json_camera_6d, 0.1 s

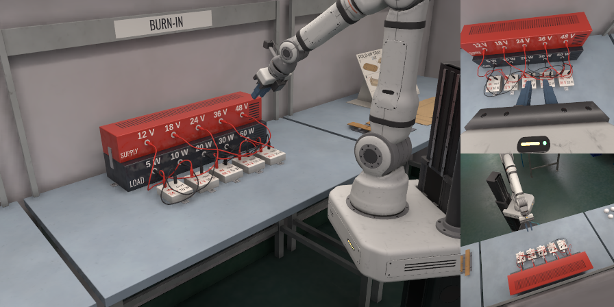R 93 -196 1452, -41 47 78, 78 -27 57, 23. Base. Camera 708, -4 -92 -39
{"arm": {"position": [0.093, -0.196, 1.452], "rotation": [-0.477, -0.842, 0.251, 0.776, -0.269, 0.570], "gripper": 0.023}, "base": [0.000, 0.000, 0.000]}

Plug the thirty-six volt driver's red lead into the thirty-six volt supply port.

{"done": true}
